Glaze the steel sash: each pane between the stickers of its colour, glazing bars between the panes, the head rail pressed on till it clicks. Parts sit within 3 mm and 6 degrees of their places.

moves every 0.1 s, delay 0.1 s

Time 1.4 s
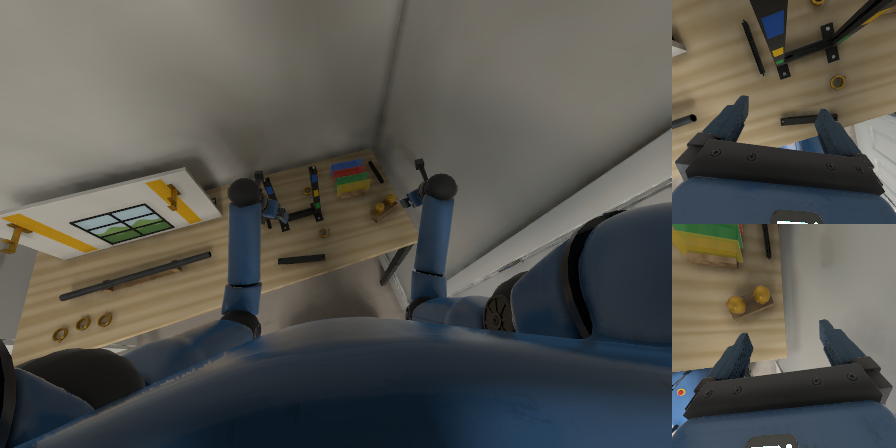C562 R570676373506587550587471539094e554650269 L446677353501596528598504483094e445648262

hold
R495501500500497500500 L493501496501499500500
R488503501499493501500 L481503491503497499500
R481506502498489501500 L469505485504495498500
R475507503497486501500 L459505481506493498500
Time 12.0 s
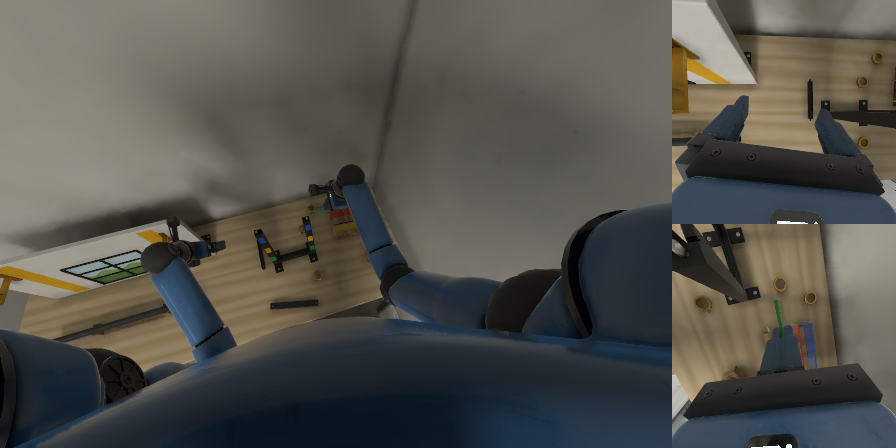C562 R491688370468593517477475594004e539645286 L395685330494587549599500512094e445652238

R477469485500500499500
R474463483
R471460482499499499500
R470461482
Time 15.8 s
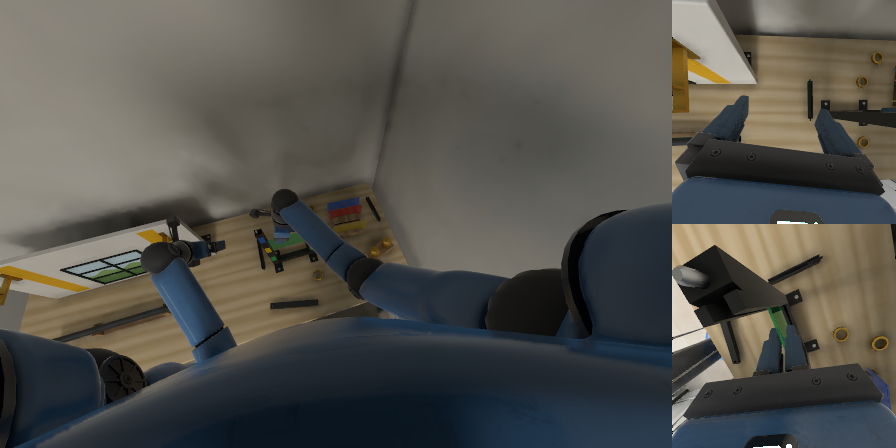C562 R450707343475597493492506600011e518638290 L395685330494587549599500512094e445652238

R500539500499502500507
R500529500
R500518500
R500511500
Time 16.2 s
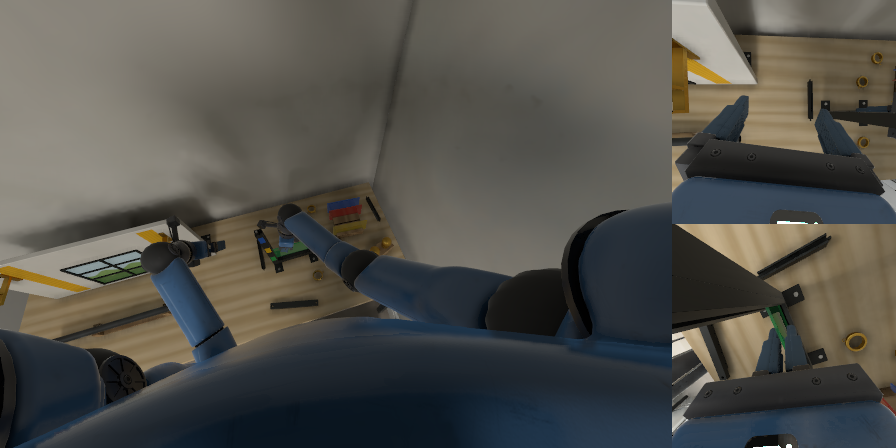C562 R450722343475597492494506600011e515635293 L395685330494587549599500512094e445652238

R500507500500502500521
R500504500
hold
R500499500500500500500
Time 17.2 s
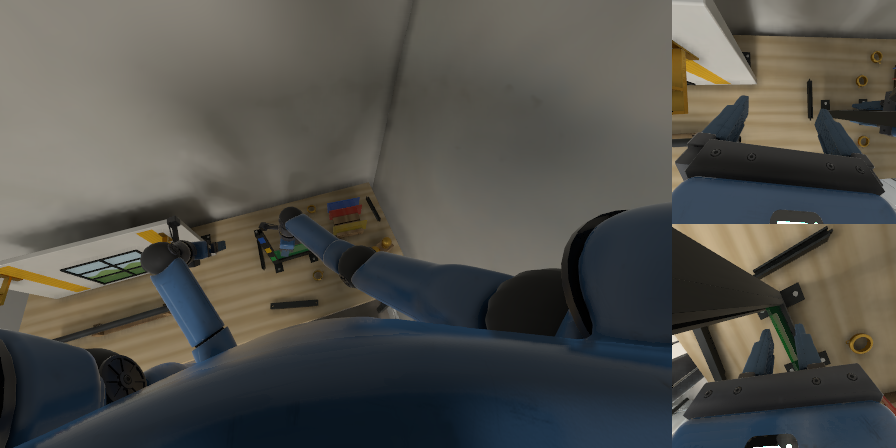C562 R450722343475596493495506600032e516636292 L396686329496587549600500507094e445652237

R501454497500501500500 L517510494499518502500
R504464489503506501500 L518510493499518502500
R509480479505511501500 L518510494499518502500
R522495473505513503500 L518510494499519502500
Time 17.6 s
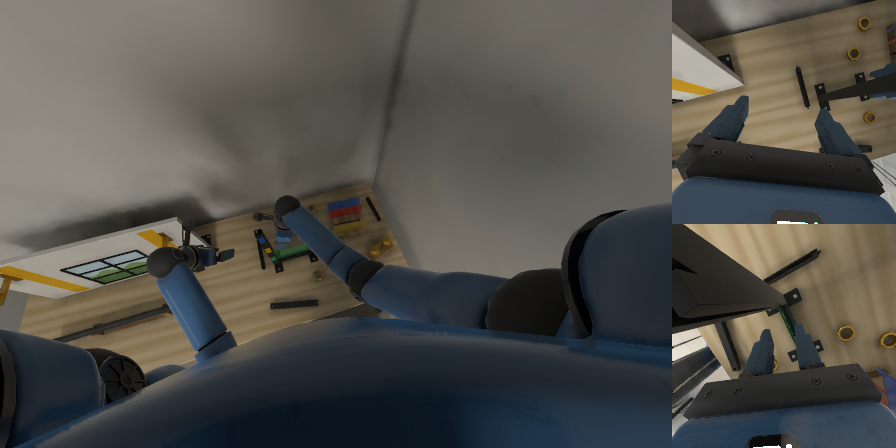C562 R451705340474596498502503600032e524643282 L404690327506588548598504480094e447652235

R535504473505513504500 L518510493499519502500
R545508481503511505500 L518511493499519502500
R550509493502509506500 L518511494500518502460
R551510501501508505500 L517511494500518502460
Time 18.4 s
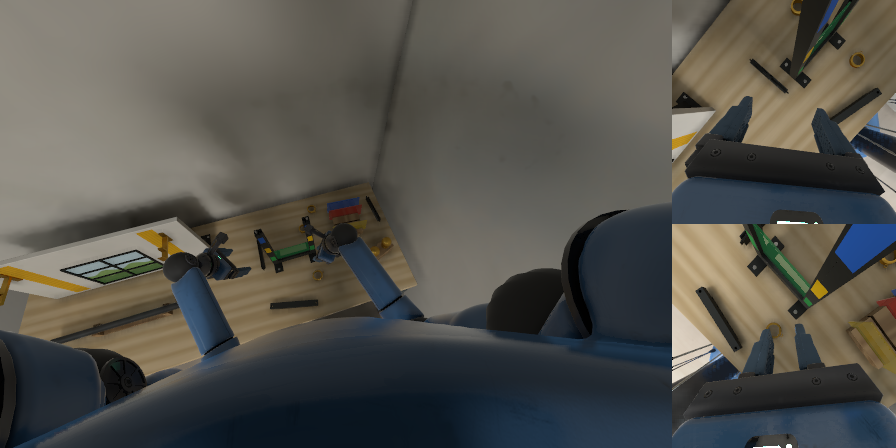C562 R487710332462592513529499596032e550652256 L418699321524590537573509432077e448651233

R550509506501507504500 L516510493499519503465
R549509504502507504500 L515509493500518503500
R546510503502506503500 L514510492499518502500
R536508503501505502500 L514510492499518502500
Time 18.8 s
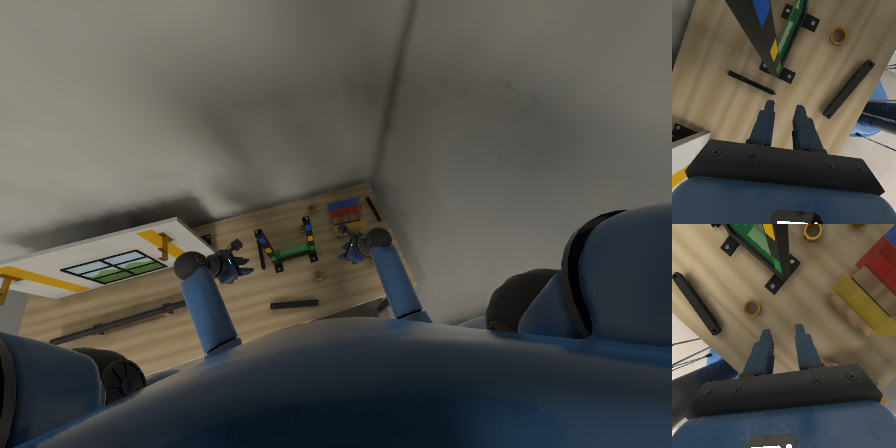C562 R512714335457588519540499592032e553651245 L426705318531591527547510412028e448651233

R524505503501503502500 L514510493499518503500
R512502502 L513511493499519503500
L512510493499519503500
L512509492500518503500
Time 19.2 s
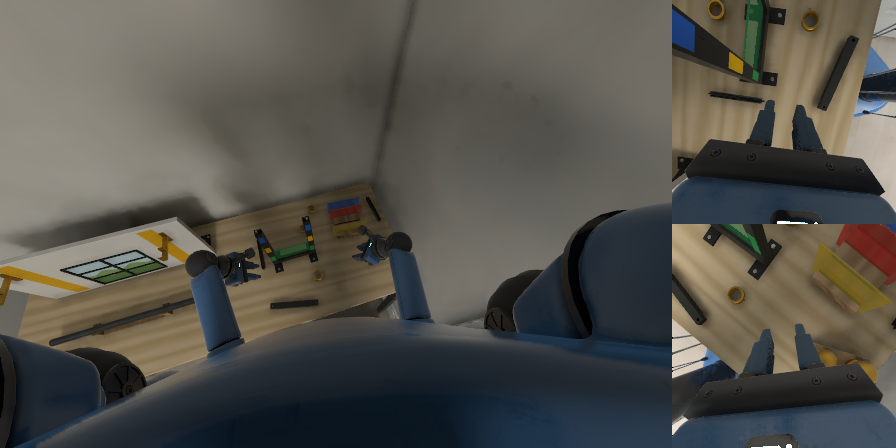C562 R521716336455586522543499590032e552651244 L431709315533593518523511403028e447651233

L512509492500518504500
L512510492500518504500
R500500500 L512510493500518503500
L512509493500518503500
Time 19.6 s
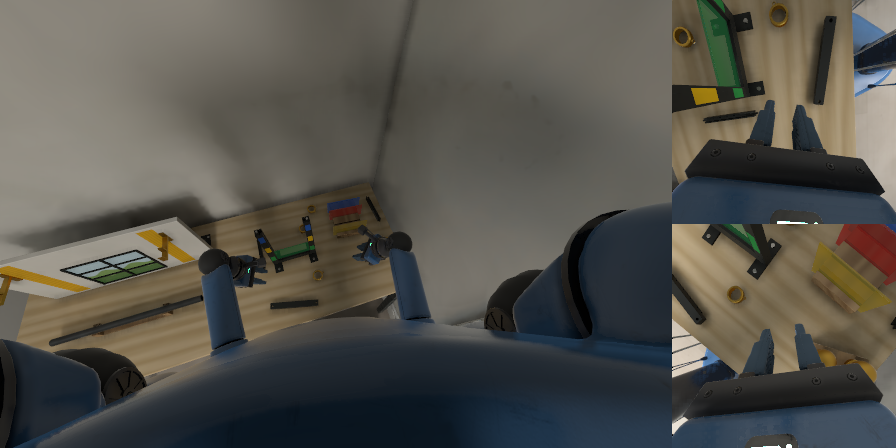C562 R521716336455587522543499590032e552651244 L437714311531595507491511401028e447651232

L511508494500517504500
L508507495500513503500
L506505496500509501500
L503502498500505501500
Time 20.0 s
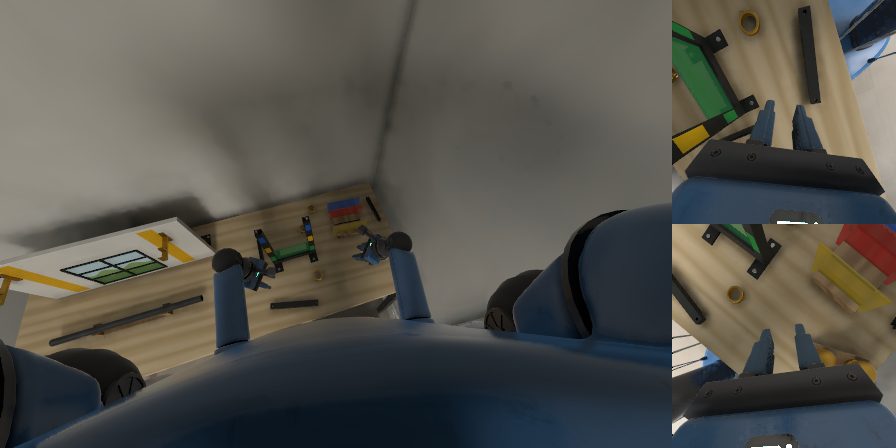C562 R521716336455587522543499590032e552651244 L441717309527596501469510405028e447651231

hold
hold
hold
B501503498
B502513494
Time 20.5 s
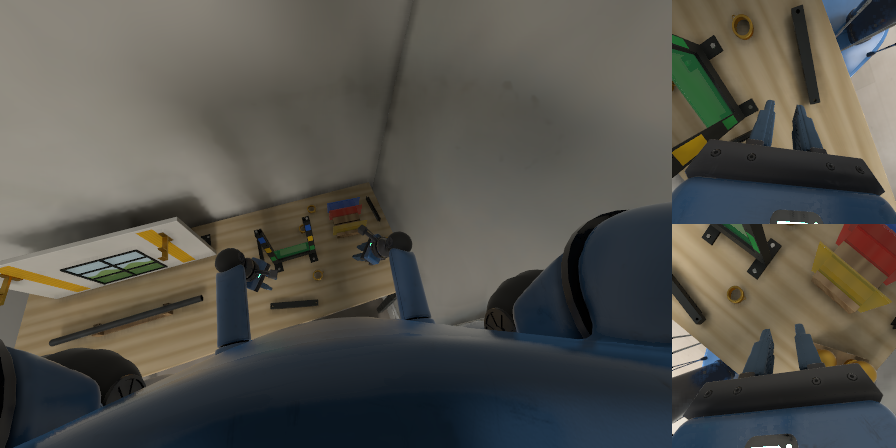C562 R521716336455587522543499590032e552651244 L442718308527596500465510407028e446651232

L499500500 B504527487
B506539481
B507547477
B508551476
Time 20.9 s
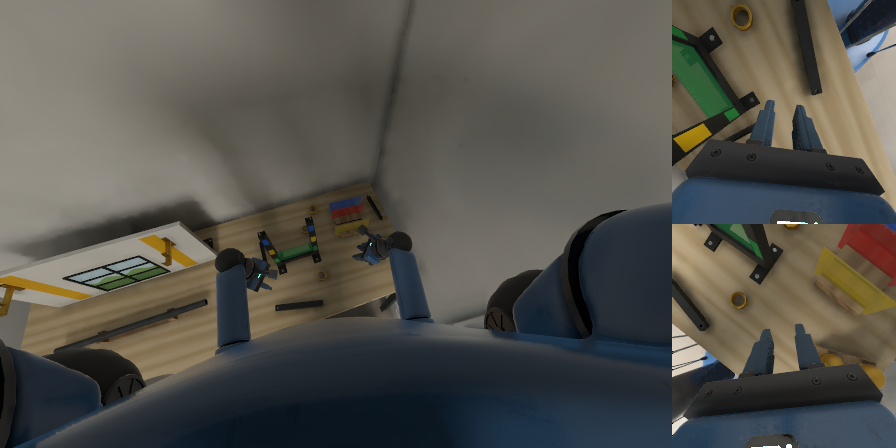C562 R520716336455586522543500590032e547651244 L441717308526597500465509407028e441651232

B508550476
B507544479
B506534483
B504522488
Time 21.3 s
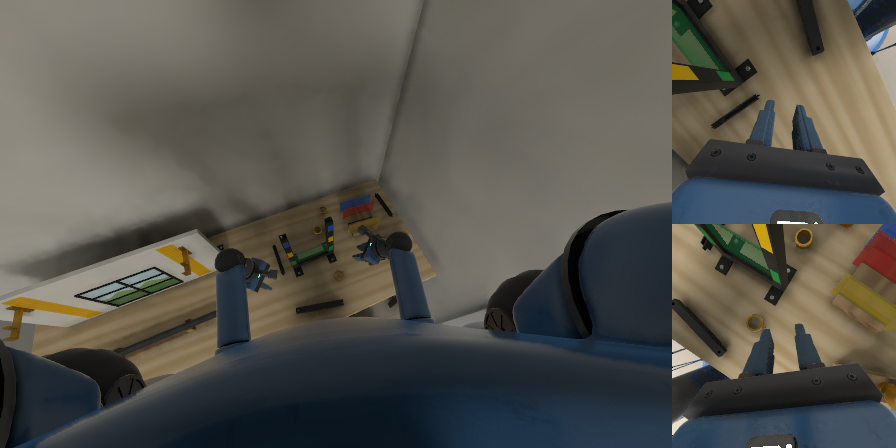C562 R522716336456587522543499590032e552651244 L443718308527596500465510407028e447651232

B502509495
hold
hold
hold
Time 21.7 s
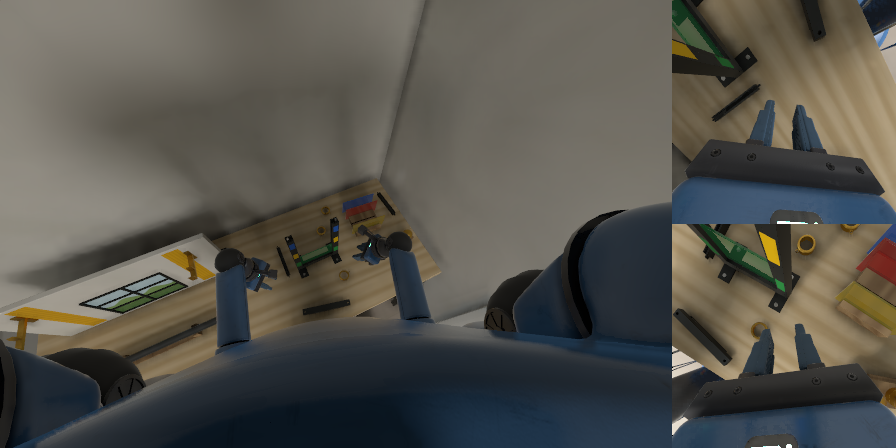C562 R521716336455587522543499590032e552651244 L442718308527596500465510407028e447651231

hold
hold
L499504505500504500500 B500500500
L501507511499509500500
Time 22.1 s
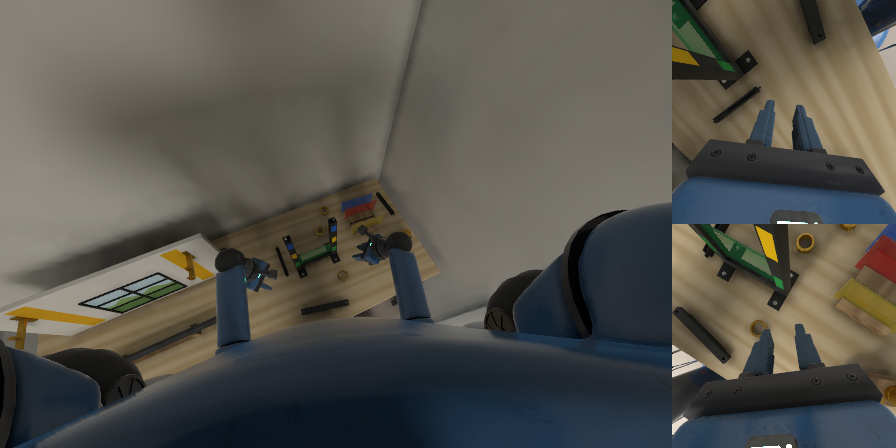C562 R521716336455587522543499590032e552651245 L442718308527596500464510407028e446651233

L504510516498513500500
L505512519498515500512
L504513519498516501500
L502513519499516501500
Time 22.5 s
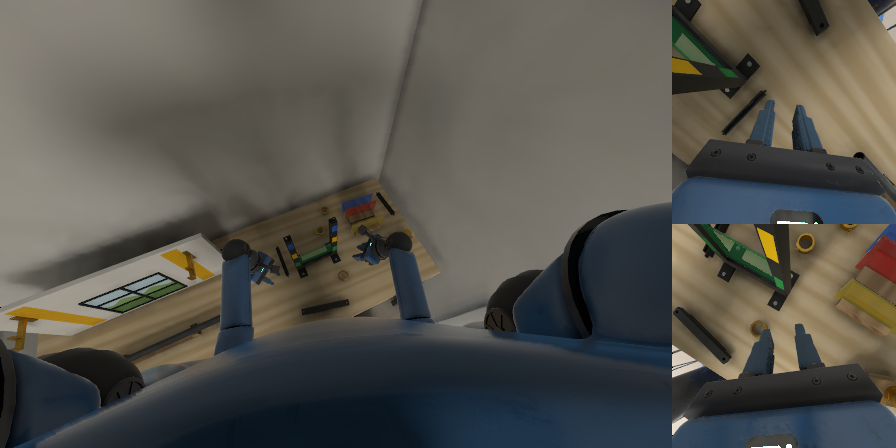C562 R520716336455587522543499590032e551651244 L443723316525596492446507416028e443651245

L501513519499516501500
L502513519498517501500
L502513519499517501500
L503512519499516501500
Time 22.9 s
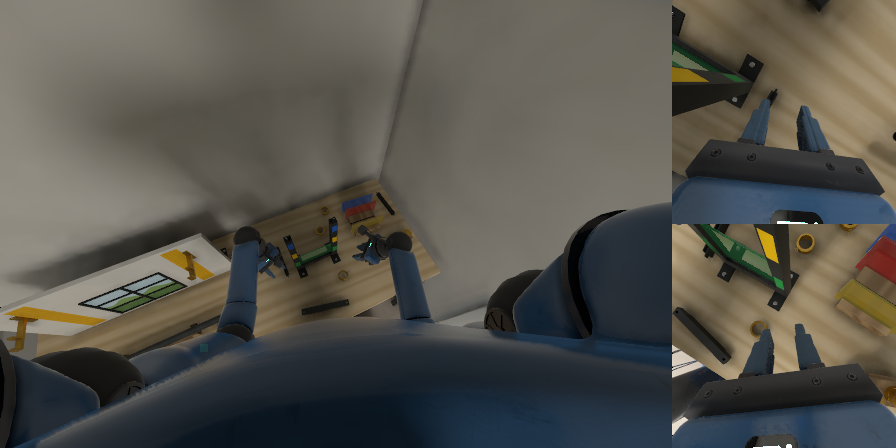C562 R521716336455587522543499590032e552651245 L445729323521596484428504430040e443650257

L503511517499515502500
L503510514499514502500
L501509509500511502500
L501508506500508501500
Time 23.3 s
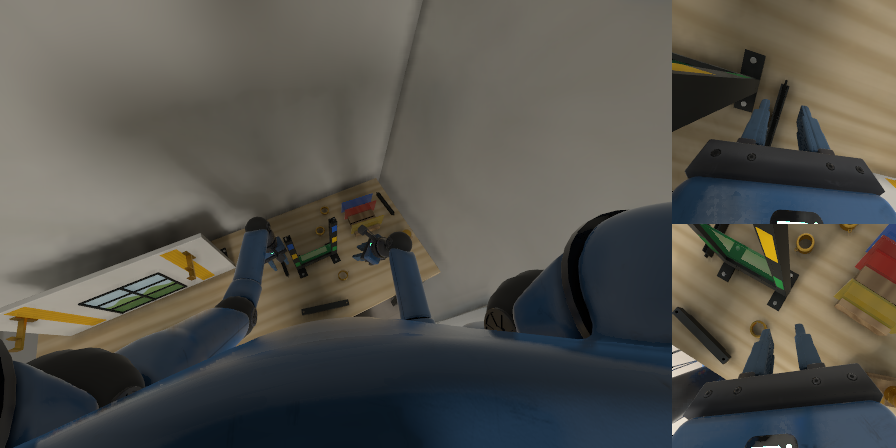C562 R521716336455587522543499590032e552651244 L446734331515596478414501449040e442645270

L500505502500506500500
L500502501500504500500
hold
L500500500
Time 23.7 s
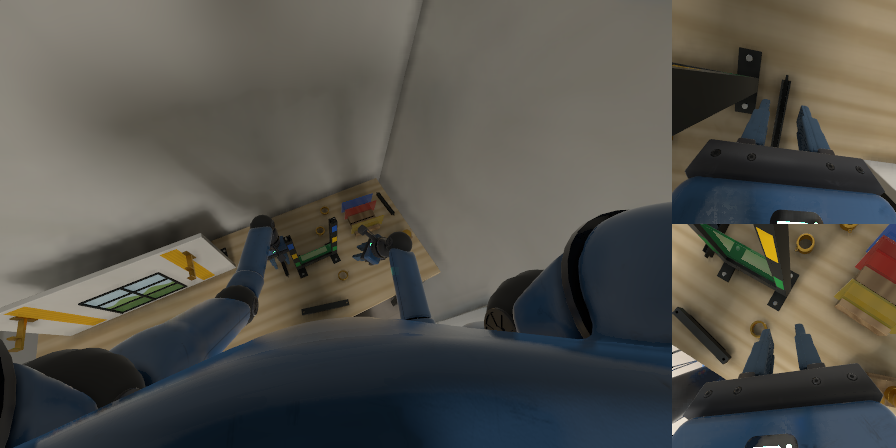C562 R521716336455587522543499590032e552651244 L446737332511596476409501459040e443643275

hold
hold
L500511500500500501500
L501521501
L501521501
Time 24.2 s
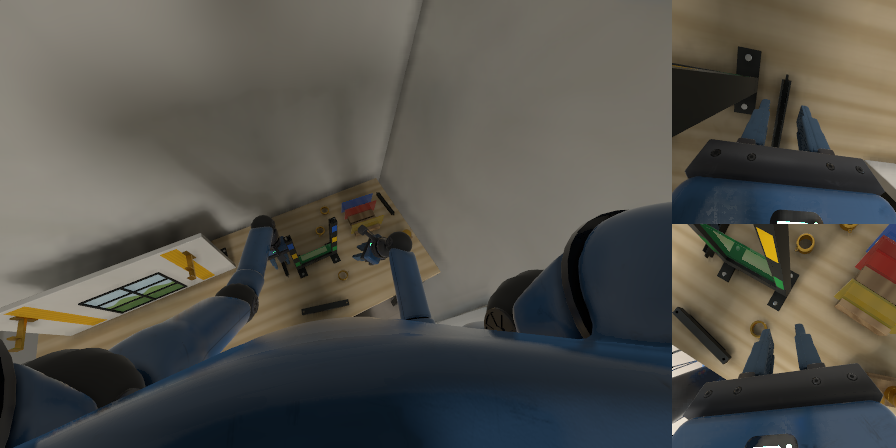C562 R521716336455587522543499590032e552651245 L446739332511597476409500459040e443643277

L500517501501499500500
L500509501
L500502500
hold
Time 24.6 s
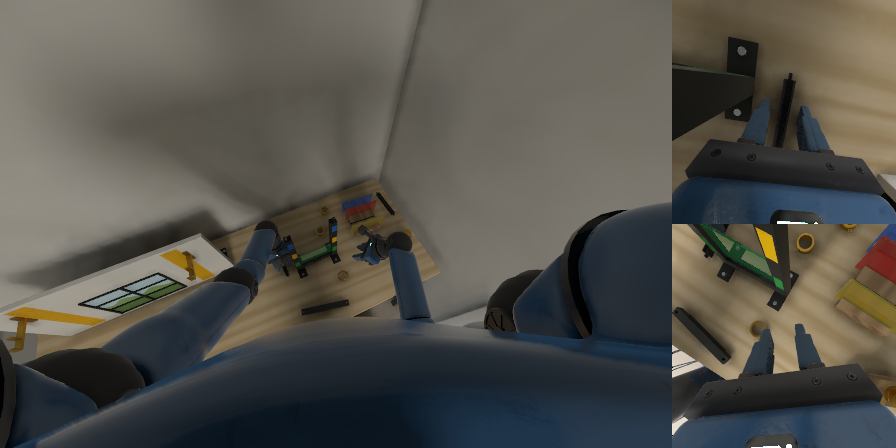C562 R521716336455587522543499590032e552651244 L446746332511597477409500458040e443639284

hold
L500500500500500500460
L500500500
hold
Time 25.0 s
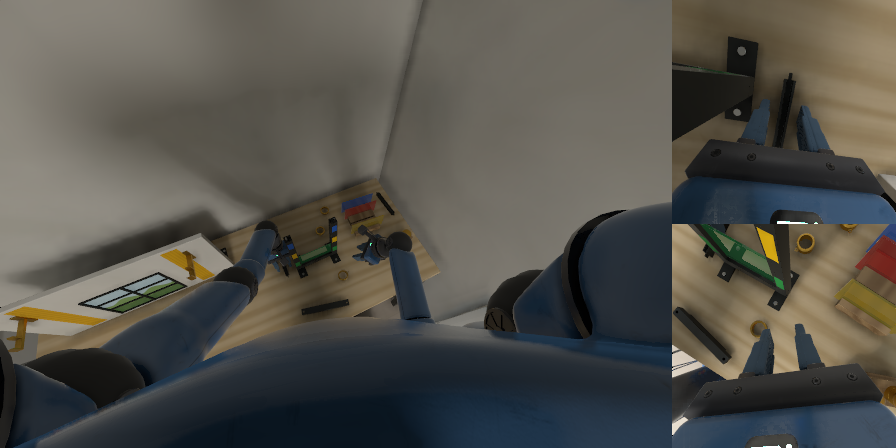C562 R521716336455587522543499590032e552651244 L446746333511597477409500458040e443639284

hold
hold
hold
hold
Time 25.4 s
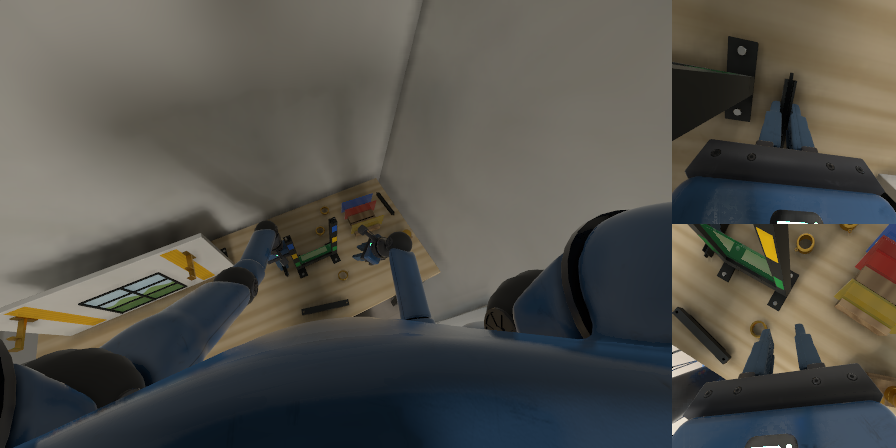C562 R521716336455587522543499590032e552651244 L446746333511597477409500458013e443639284

hold
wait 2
R513495504500505500500 L500491498500497499500
R527491508500509500500 L500481495500494498500
R535488509500511500500 L501478486501490496500
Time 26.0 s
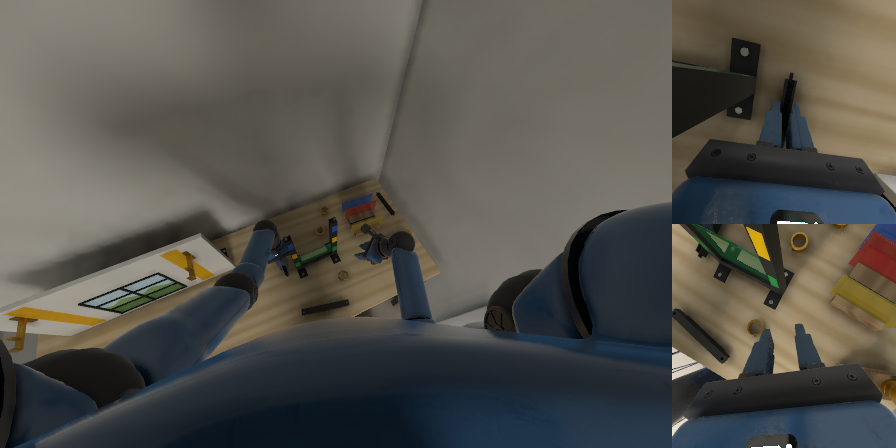C562 R527714338457587525549499587032e551651244 L446742331513597478411501454013e443642277

R537487510500513500500 L501478478502487495500
R541486512500514500500 L504476471502486495500
R546485513500516500500 L511471465501485496500
R550484515500517499500 L520468464501485497500
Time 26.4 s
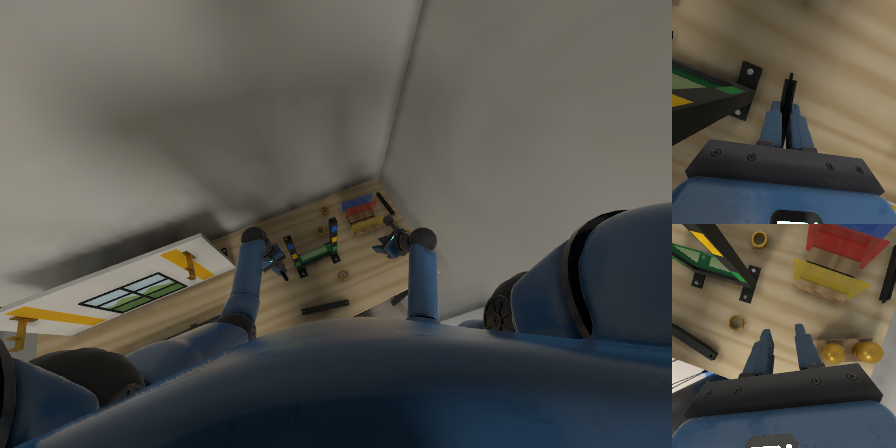C562 R545708343463586534567500574032e549651246 L449731320524596484424509436013e443650253

R550484515500516499500 L529467469501485498500
R544486513500514500500 L536467476499486498500
R533490509499511500500 L541468483498487499500
R520494506499507499500 L543469490498488500500
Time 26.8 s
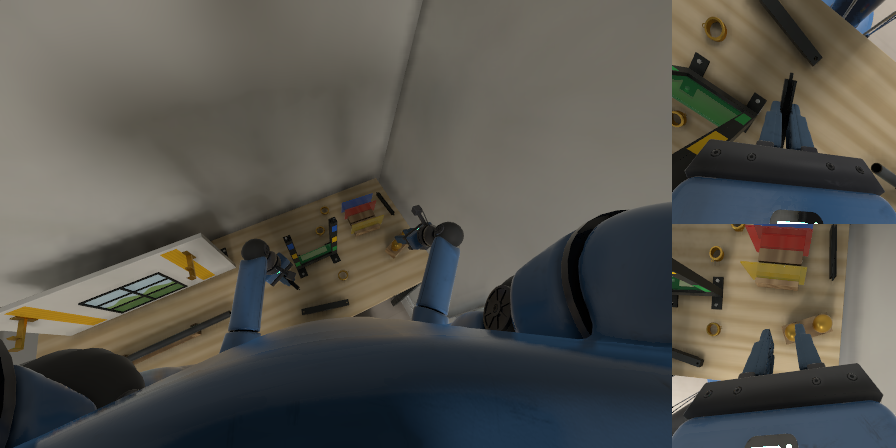C562 R564702348470586540581500559032e549651251 L463716309528596490439510421013e445652235

R509497503500504499500 L544469495498489500500
L545469499497490500500
L545469501496490500500
L545468503496490501500
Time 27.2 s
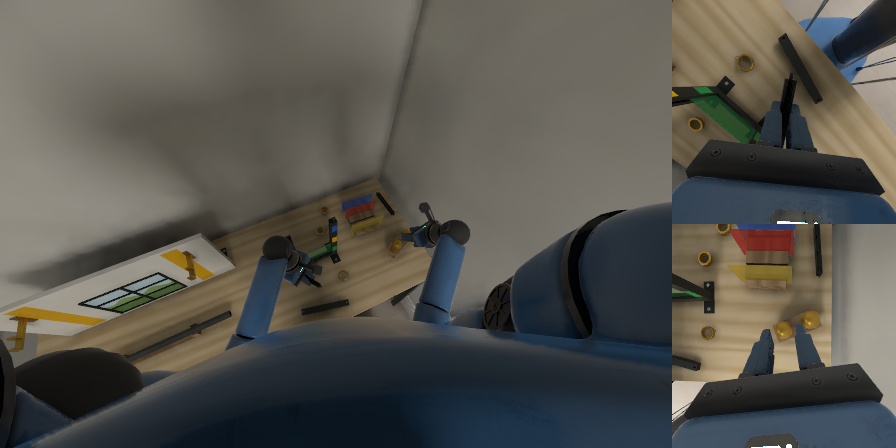C562 R566701349472587541583500556032e550651252 L480704307528596491451506413013e444652235

L544468504496490501500
L539472504497491500500
L529480503498493500500
L518488502498496500500
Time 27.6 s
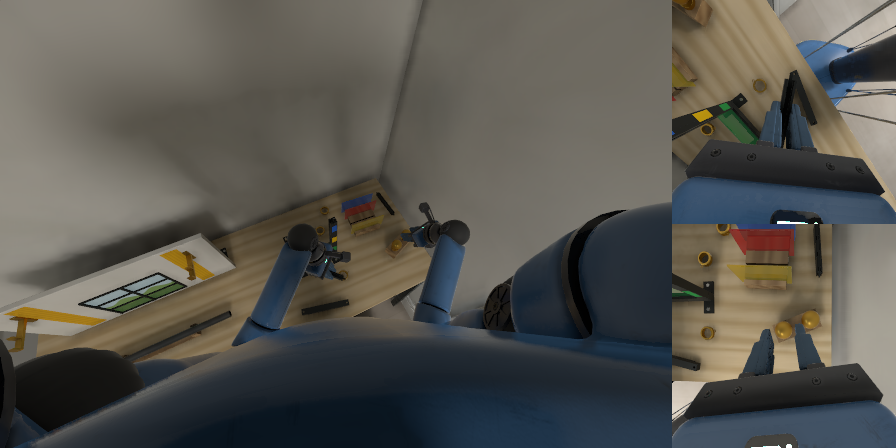C562 R566702349472587541583500556032e549651251 L498692309528595490463501407013e447651243

L508494500
L502498500
hold
hold
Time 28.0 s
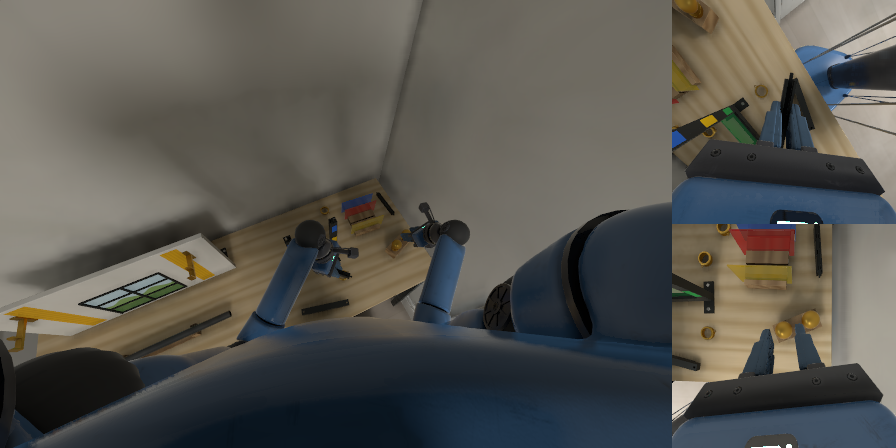C562 R566702349472587541583500556032e550651251 L501690309528595489465500406013e449651246

B500499503
B500493512
B500485526
B500478540
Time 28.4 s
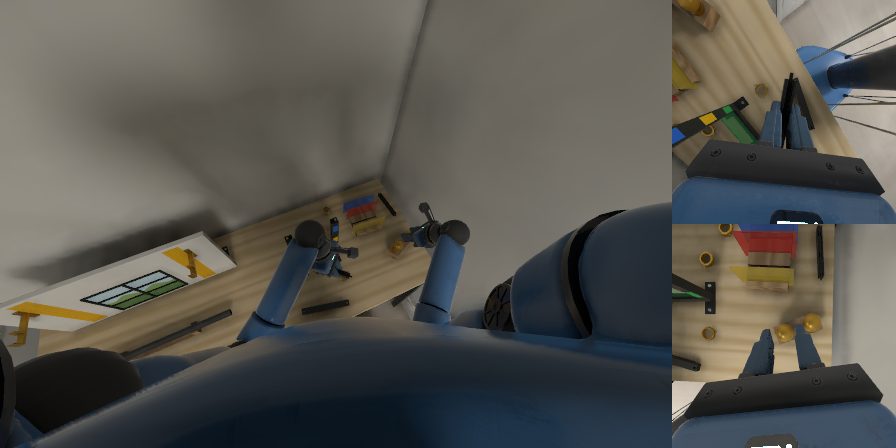C562 R567701349473587542583499556032e550651251 L502690309529595490465500406013e449651246

B501472551
B502466560
B502463567
B502462570
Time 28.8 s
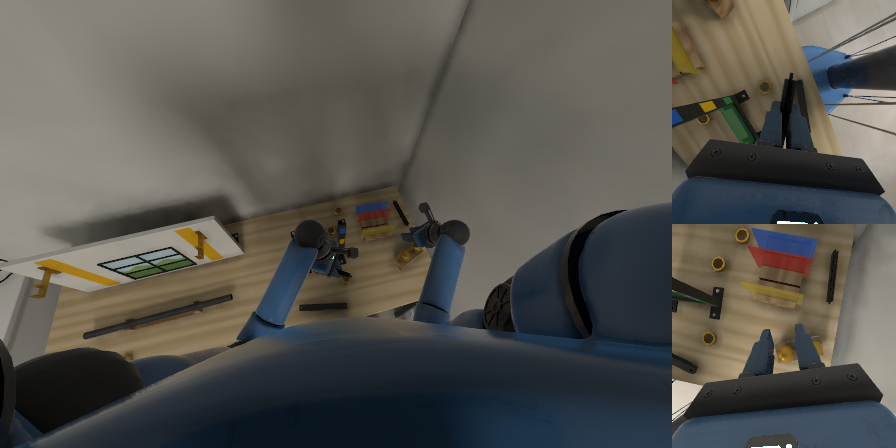C562 R566701349472587542583500556032e549652252 L501690309528595490465500406013e449651246

B502462571
B502463568
B501467561
B501472552
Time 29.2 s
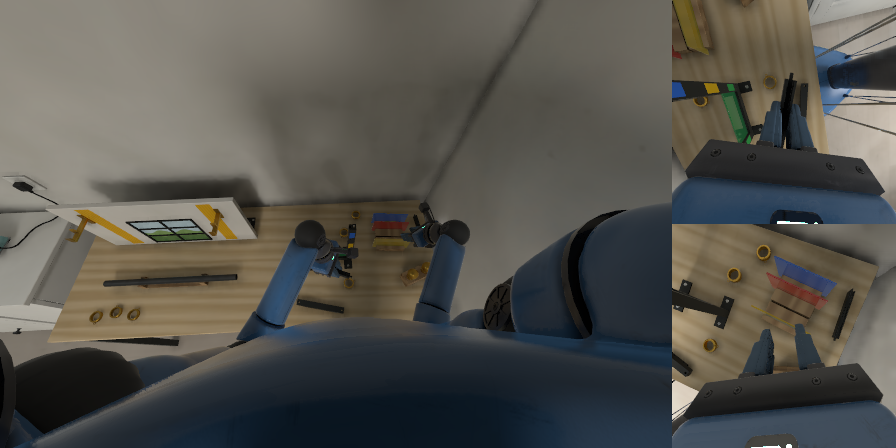C562 R566702349472587541583500556032e549651251 L501690309528595489465500406013e449651246

B501478541
B500484529
B500492515
hold
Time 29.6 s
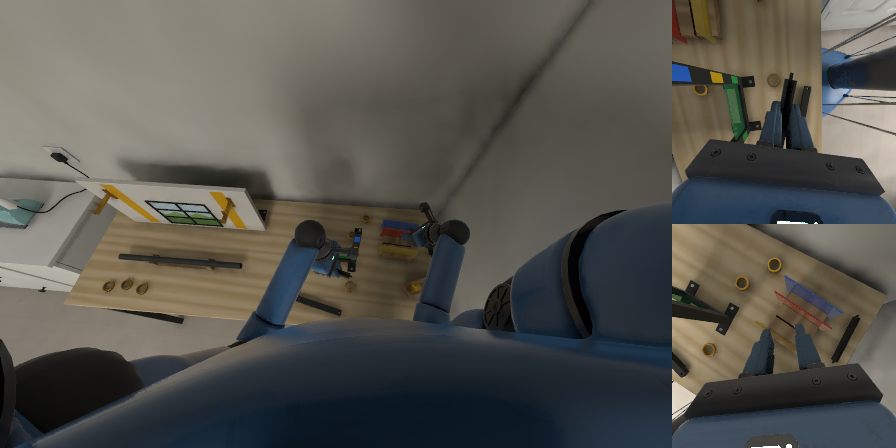C562 R566702349472587541583500556032e549651251 L501690309528595489465500406013e448651246

hold
hold
hold
hold
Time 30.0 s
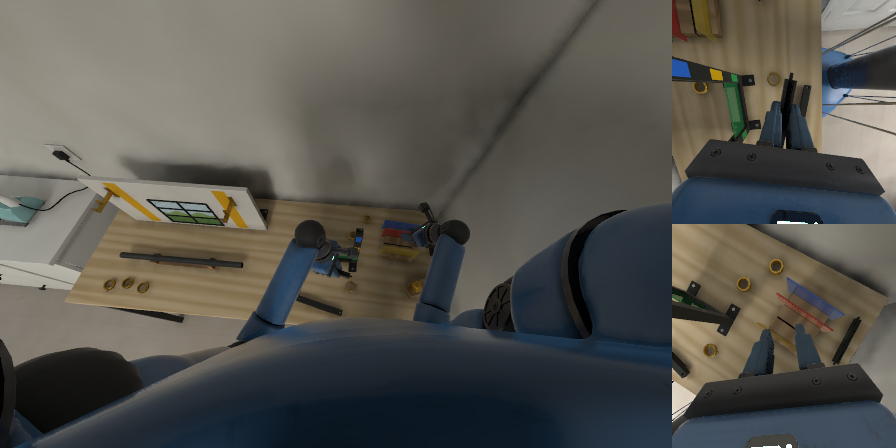C562 R566701349473587541583500556032e550651252 L502690309529595490465500406013e450651246

L502498502
L502492508500497500500
L503485516500494500500
L504478524499492500500
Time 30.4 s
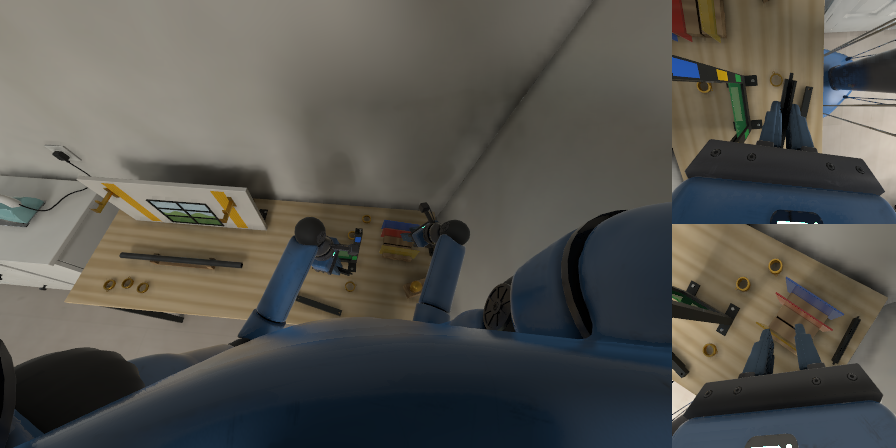C562 R566702349472587541583500556032e549651252 L502686313529595491470500405013e450651249

L505474530499491500500
L506475531500491499500
L507478528500491499500
L506482523500492500500
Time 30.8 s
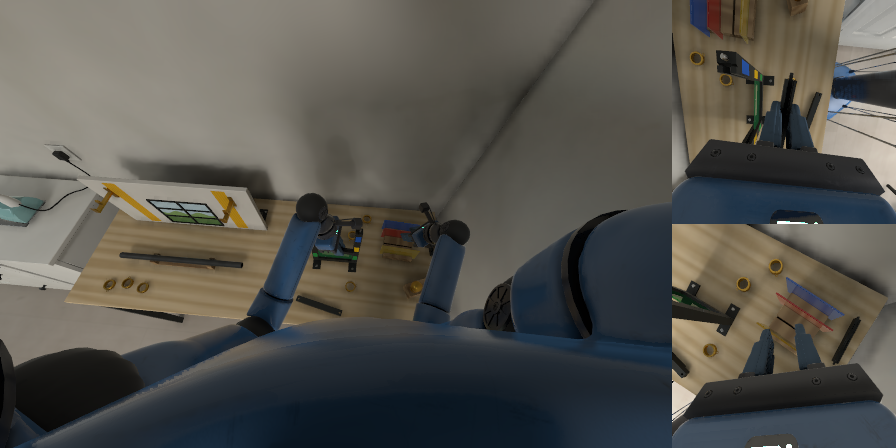C562 R566702349472587541583500556032e550651251 L504677324531595493482499402013e455649258

L504486518501494500500
L503491512501496499500
L502495507501497499500
L500497503
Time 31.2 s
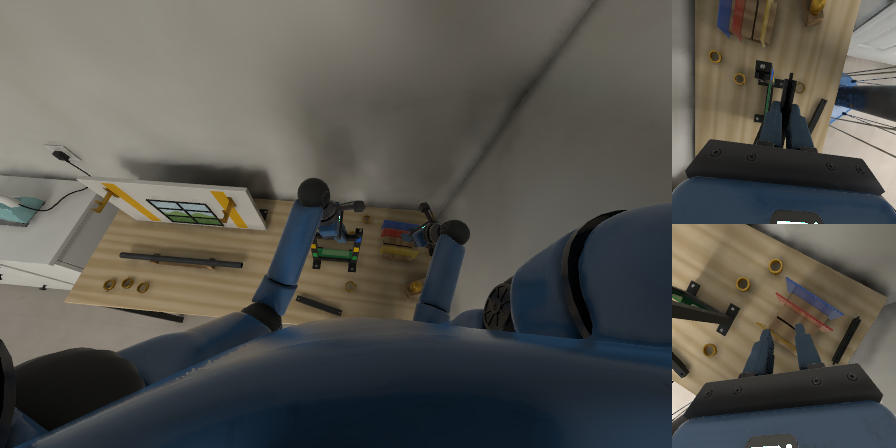C562 R566702349472587541583500556032e550651251 L506672332532595497490500401013e457646266

hold
hold
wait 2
L500500509500500500507
L500501518
